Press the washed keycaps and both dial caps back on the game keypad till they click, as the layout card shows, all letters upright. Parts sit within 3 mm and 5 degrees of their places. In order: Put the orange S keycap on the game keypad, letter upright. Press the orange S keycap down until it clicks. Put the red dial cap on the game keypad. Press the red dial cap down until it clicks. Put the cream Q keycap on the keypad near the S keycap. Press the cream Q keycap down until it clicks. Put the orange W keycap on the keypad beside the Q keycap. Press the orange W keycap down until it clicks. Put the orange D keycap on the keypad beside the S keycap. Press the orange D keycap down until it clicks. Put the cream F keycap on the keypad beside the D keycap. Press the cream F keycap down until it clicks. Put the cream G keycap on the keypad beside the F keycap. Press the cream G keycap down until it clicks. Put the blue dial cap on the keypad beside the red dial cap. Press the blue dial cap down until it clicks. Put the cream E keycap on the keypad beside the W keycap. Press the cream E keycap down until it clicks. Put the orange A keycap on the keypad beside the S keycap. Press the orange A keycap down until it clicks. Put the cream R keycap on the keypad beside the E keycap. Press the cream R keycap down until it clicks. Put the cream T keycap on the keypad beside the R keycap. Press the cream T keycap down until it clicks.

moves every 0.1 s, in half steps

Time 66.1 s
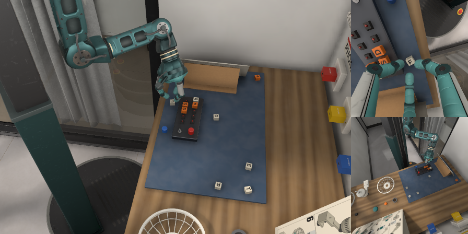C548 R496719471500600500445500583025t500479653i518510653m482510653e428657454

hold
hold
hold
hold
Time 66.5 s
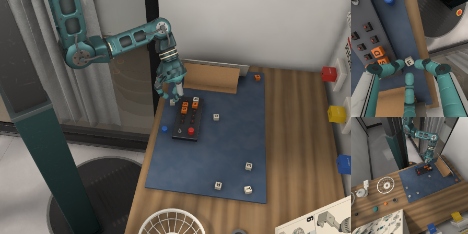C548 R496719471500600500445500583025t500479653i518510653m482510653e428657454

R500502500
hold
hold
hold
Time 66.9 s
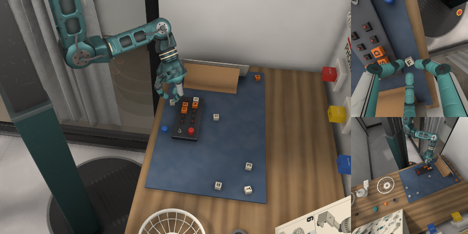C548 R496719471500600500445500583025t500479653i518510653m482510653e428657454

hold
R502514501
R502526501
R500528500
